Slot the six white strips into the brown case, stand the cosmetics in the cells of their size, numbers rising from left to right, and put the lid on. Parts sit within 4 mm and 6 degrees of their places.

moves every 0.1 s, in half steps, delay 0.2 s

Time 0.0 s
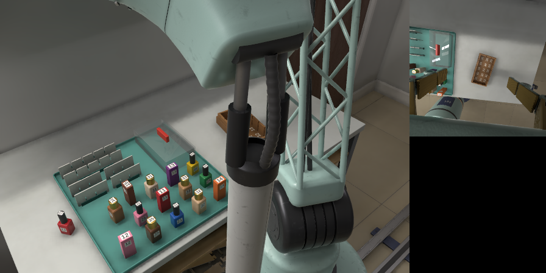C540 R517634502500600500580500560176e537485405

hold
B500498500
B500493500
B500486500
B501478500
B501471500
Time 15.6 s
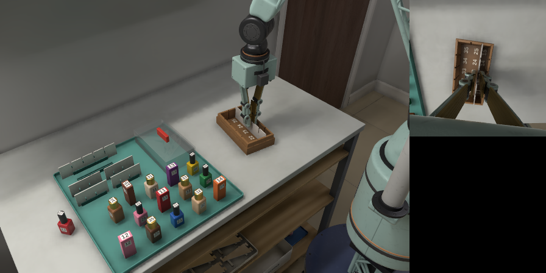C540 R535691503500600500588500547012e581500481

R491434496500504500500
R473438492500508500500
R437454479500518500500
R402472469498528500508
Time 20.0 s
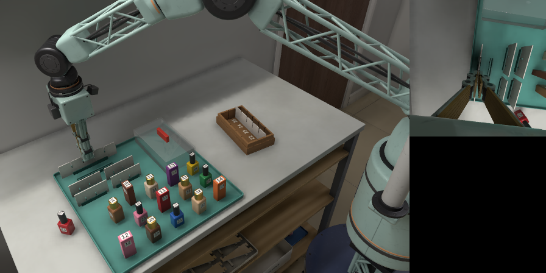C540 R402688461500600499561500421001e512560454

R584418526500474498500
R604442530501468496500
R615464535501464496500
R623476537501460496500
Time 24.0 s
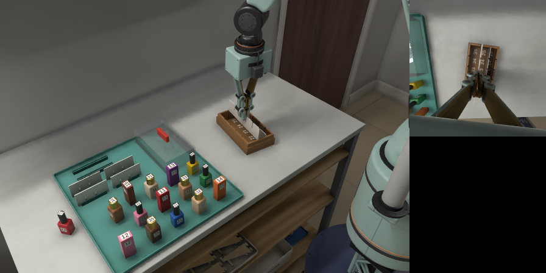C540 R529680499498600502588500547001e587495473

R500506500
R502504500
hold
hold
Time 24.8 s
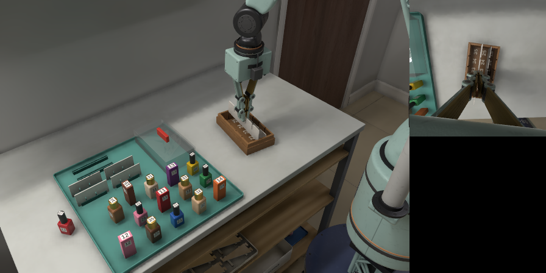C540 R529682499499600502588500547001e585496474

R500526500
R500522500
R500516500
R500508500
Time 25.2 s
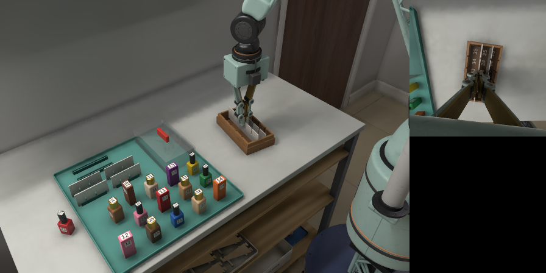C540 R528687499500600500588500547001e580499477

R500504500
hold
hold
R500502500500500500510
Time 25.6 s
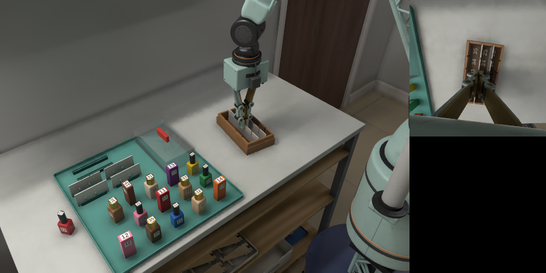C540 R529690499500600500588500547001e578501478

R500502500500500500506
hold
hold
R500484500
R500454500
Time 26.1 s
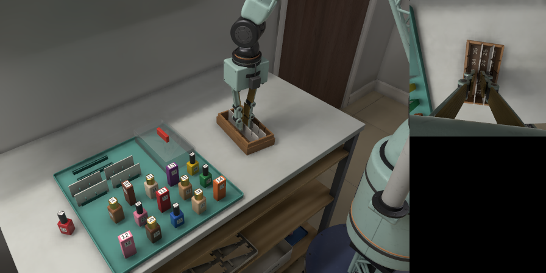C540 R529690499500600500588500547016e578501478

R493434496500502500500
R482432490500508500500
R454446475500520500500
R420464455500536500500
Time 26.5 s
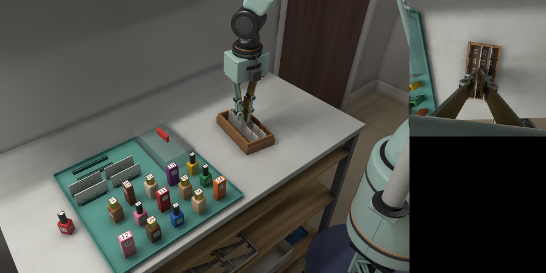C540 R528682499500600500589500546012e585497474

R393484440498548500508
R384492432498552500500
R382496432498552501500
R380500431498552501500
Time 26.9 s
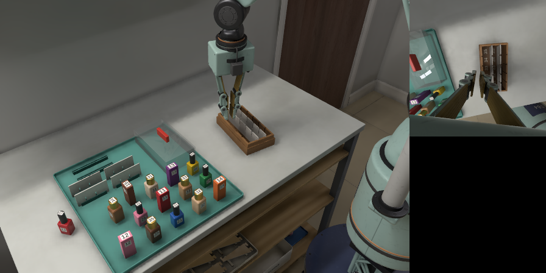C540 R513673490500600501597500523012e583496467

R380502431497552503500
R381502429499552506500
R381502429499554506500
R380506431497554505500
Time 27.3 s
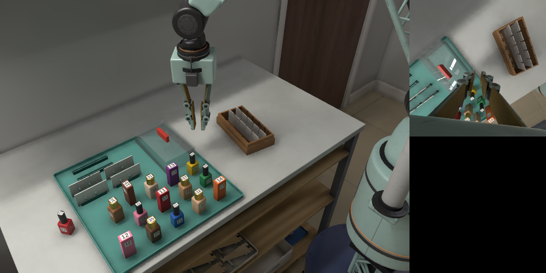C540 R490672477502600501599498488020e567504460

R382510432497552503500
R382514432499552504500
R390522435499548506500
R406530445499542506500
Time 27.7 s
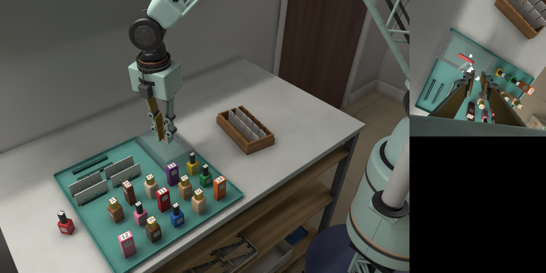C540 R462673460502600501584498445020e551514453

R433536462499530506500
R464540479499514506500
R489530493
R499516498499502506500
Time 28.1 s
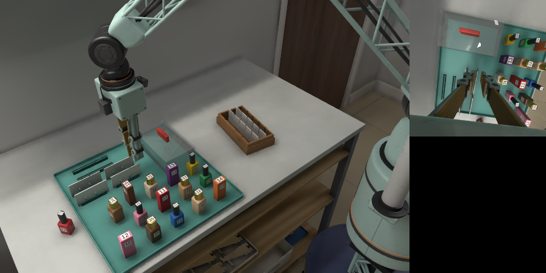C540 R442678449503600501563499422020e537527447

hold
hold
hold
hold
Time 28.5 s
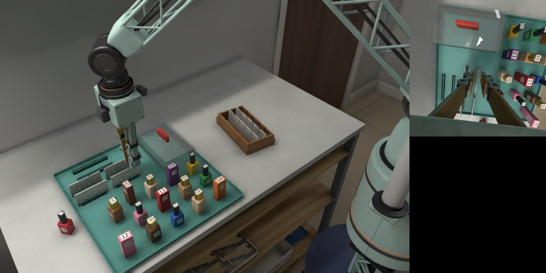C540 R440682448501600501561500421020e535528446

R500502502
R501502506 B500500502
R502500511 B500500503
R501498513500502500500 B500500504
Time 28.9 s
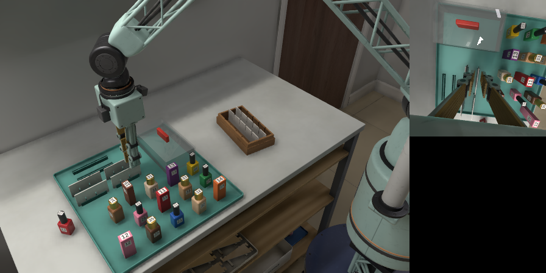C540 R440682448500600500561500421020e536528446

R501500515 B500500505
R500500516500504500500 B500500507
R501500523 B500500508
R502500527500504500500 B500500508
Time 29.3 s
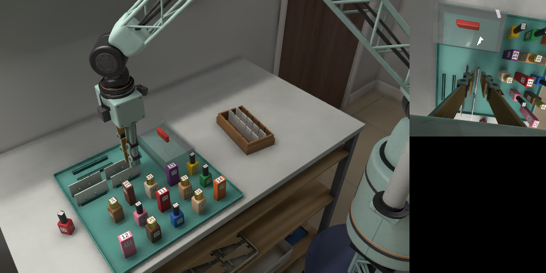C540 R440682448500600500561500421020e536528447

R501500531500504500500 B500500509
R502500533500504500500 B500500511
R502500535500504500500 B500500512
R502500537500506500500 B500500513
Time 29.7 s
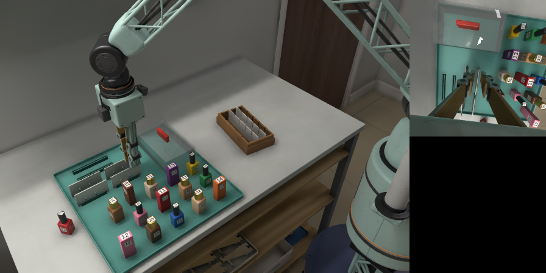C540 R440682448500600500561500421020e536528447

R502500544500506500500 B500500514
R504500544500506500500 B501500515
R503500548500506500500 B500500516
R502500552502506500500 B499500516
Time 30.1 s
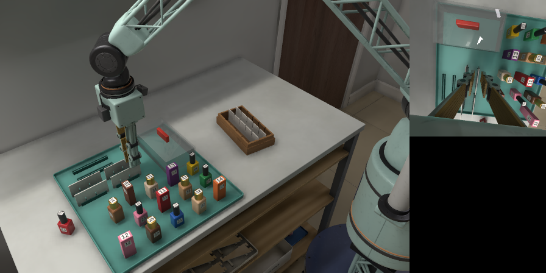C540 R440682448500600500561500421020e535528447

R505500550502506500500 B500500517
R503502556500508500500 B501500518
R503500558500508500500 B500500519
R502500562502508500500 B500500520
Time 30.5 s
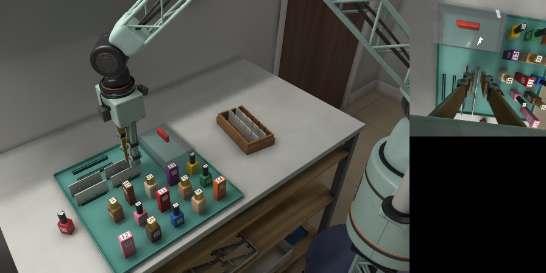C540 R440682448500600500561500421020e536527447

R504498561502508500500 B500500521
R503500564500508498500 B500500521
R506498563500508500500 B500500522
R504502571502510500500 B500500522
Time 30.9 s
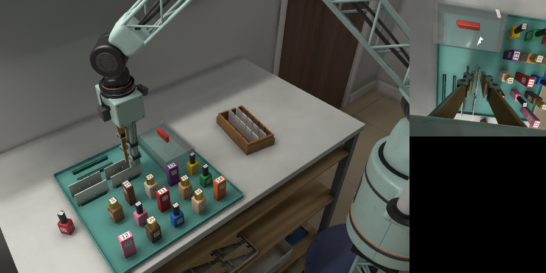C540 R440682448500600500561500421020e535527447

R507498565502510500500 B500500523
R504500571500510500500 B500500523
R505500569500508500500 B500500524
R503502575502508499500 B500500524
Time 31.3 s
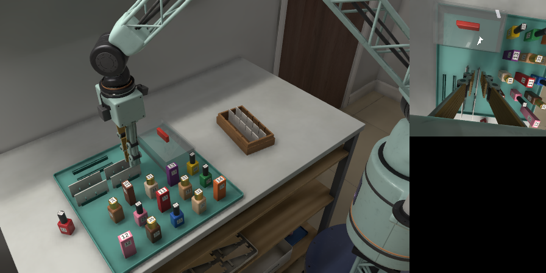C540 R441682448500600500561500420020e535527447

R504500571502510500500 B500500524
R505500575502510500500 B500500524
R506498573500510500500 B500500524
R503500575500510500500 B500500525
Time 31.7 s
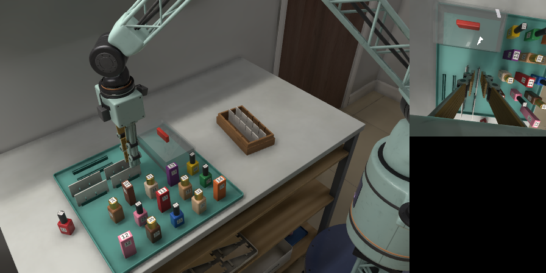C540 R440682448500600500561500421020e535527446

R506500573502510500500 B500500525
R505500575502510500500 B500500525
R506500573502510500500 B500500524
R505500575502510499500 B500500524
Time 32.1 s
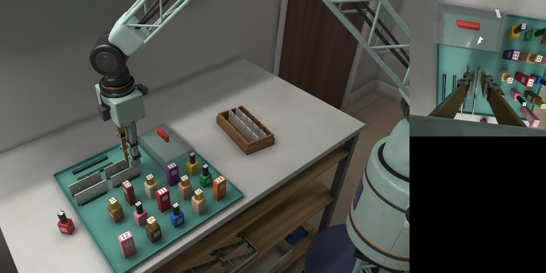C540 R440682448500600499561500421020e535527446

R506500571500510498500 B500500524
R506502573500510500500 B500500524
R506500573502510500500 B500500524
R504498571502508500500 B500500524
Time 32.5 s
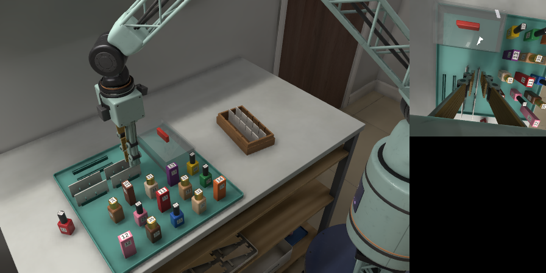C540 R440682449500600499560499420020e534527446

R505500569502508500500 B500500523
R505500569502510500500 B500500523
R505500565500510500500 B500500522
R505500565500508500500 B500500522
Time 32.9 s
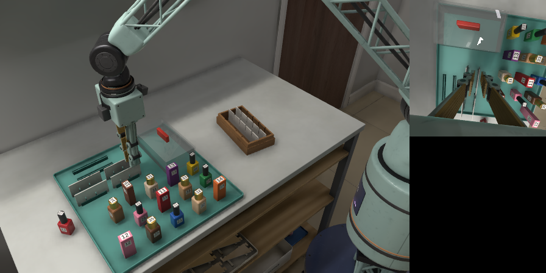C540 R440682449500600500561500421020e535527446

R504500563502508500500 B500500521
R504500561502508500500 B500500520
R505502559500508498500 B500500519
R503500558500508498500 B500500519
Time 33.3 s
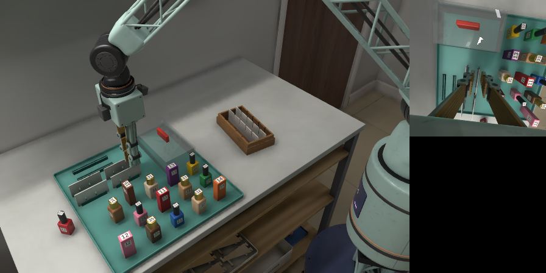C540 R440682448500600500561500421020e535526446

R502500554502506500500 B500500518
R504500552502506500500 B500500517
R503500548500508500500 B500500516
R502500546500508500500 B500500516
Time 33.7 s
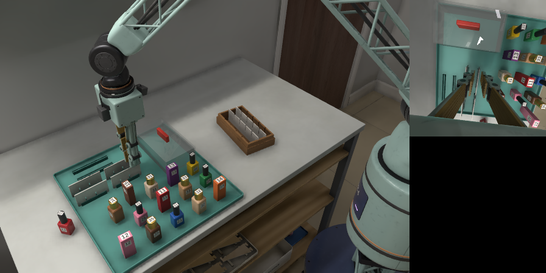C540 R440682448500600500561500421020e534527445

R502500544502506500500 B500500515
R503500542502504500500 B500500514
R504500538500504500500 B500500512
R502500533500504500500 B500500511
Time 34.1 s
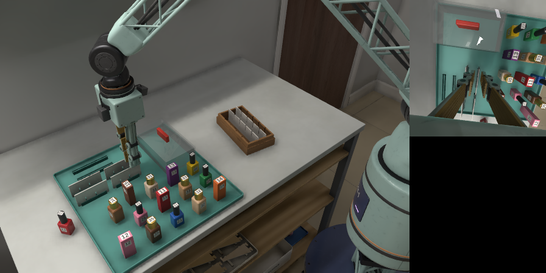C540 R440682448500600500561500420020e534527445

R501500531502504500500 B500500511
R501500529502504500500 B500500510
R502500525500504500500 B500500508
R501500521 B500500507
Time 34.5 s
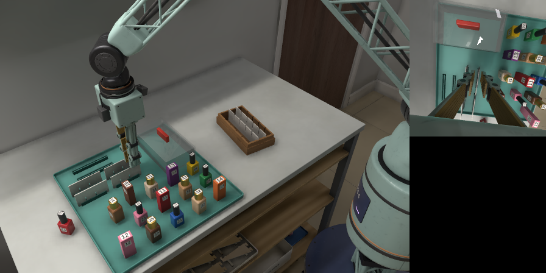C540 R440682448500600500561500421020e534526445

R500500516500502500500 B500500506
R501500515 B500500505
R501500513500502500500 B500500504
R500500508
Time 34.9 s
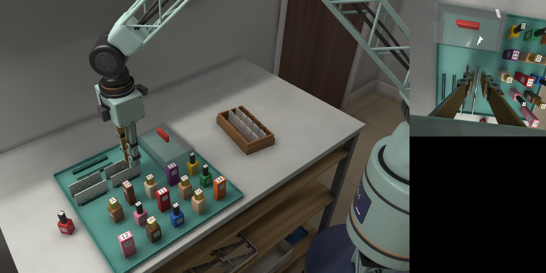C540 R440682448500600500561500421020e534526445

B500500501
hold
R500500500
hold
hold
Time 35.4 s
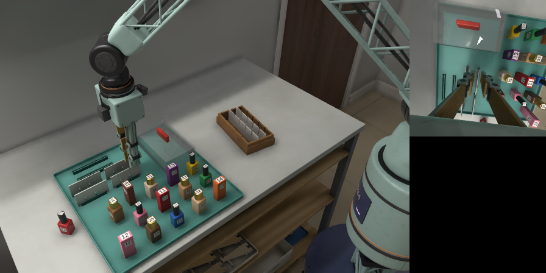C540 R440682448500600500561500421020e534526445

hold
hold
R501500496
R501500494
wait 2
R502504500
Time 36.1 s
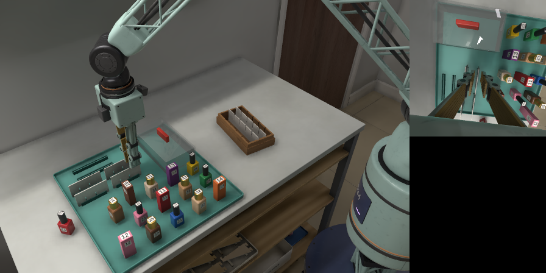C540 R440682448500600500561500421020e534526445

R502524500
R502542499
R500536498
R500514500502500500480
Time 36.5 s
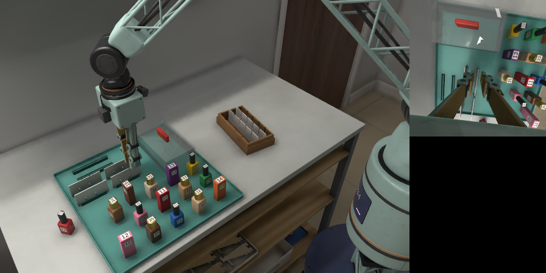C540 R441684448500600500561500421020e534527445

R500504500
R500502500500500500500
hold
hold
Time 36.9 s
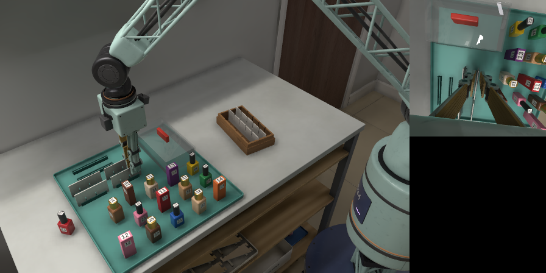C540 R441689447500600500561500421007e531529444

hold
R500496500
R500476500
R506452501500496500500
